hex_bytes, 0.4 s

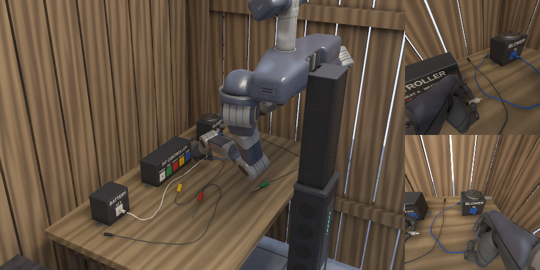R 182 916 1932, -41 88 -23, -48 0 88, 12, tips 17 28 107, 17 66 108, 6 44 74, -10 40 66, -21 39 60. L 9 1013 1812, 31 88 36, 75 0 -66, 1, tips 17 -34 106, 19 -56 108, 7 -45 63, -10 -43 57, -22 -41 52. Base. Camera 1048, 0 44 90, 100 1 0

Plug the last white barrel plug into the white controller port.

800800800800800800DEB8008008008008008008008008008008008008008008008A88145889AF7E64D7FFF8048008048038027F98008008008058057F4800800800800800800
